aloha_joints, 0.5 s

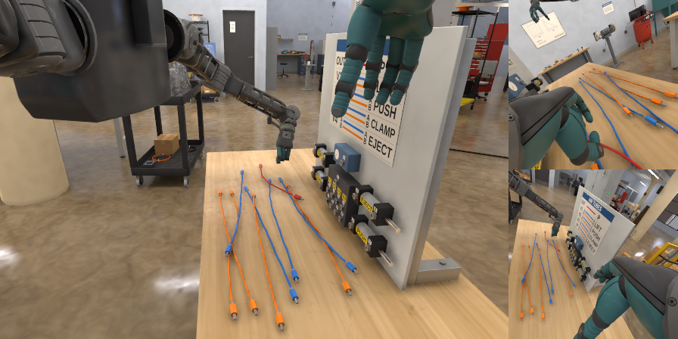R joints 107 62 -94 95 -53 74 148, 512 -243 513, -17 7 -98, 39 92 0, 96, tips 15 -12 123, 21 106 124, 4 106 125, -13 107 122. L joints -14 66 -6 67 -61 85 69, 295 541 111, -13 -19 -97, -18 97 -17, 9, tips 18 -30 106, 18 -64 108, 7 -43 74, -10 -41 66. Torso joints 571. Base. Camera 478 -629 575, -22 90 -38, 97 24 0
[-0.239, 1.159, -0.111, 1.170, -1.065, 1.491, 1.212, 0.09, 0.018, -0.030, 0.106, 0.018, -0.064, 0.108, 0.007, -0.043, 0.074, -0.010, -0.041, 0.066, 1.868, 1.086, -1.641, 1.653, -0.924, 1.299, 2.584, 1.00, 0.015, -0.012, 0.123, 0.021, 0.106, 0.124, 0.004, 0.106, 0.125, -0.013, 0.107, 0.122, 0.571, 0.000, 0.000, 0.000]

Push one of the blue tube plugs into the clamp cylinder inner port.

[0.047, 1.173, -0.438, 1.242, -1.544, 1.594, 0.929, 0.09, 0.017, -0.029, 0.106, 0.017, -0.064, 0.107, 0.007, -0.044, 0.074, -0.010, -0.041, 0.066, 1.868, 1.087, -1.640, 1.653, -0.924, 1.299, 2.584, 1.00, 0.015, -0.012, 0.123, 0.021, 0.106, 0.124, 0.004, 0.106, 0.125, -0.013, 0.107, 0.122, 0.571, 0.000, 0.000, 0.000]
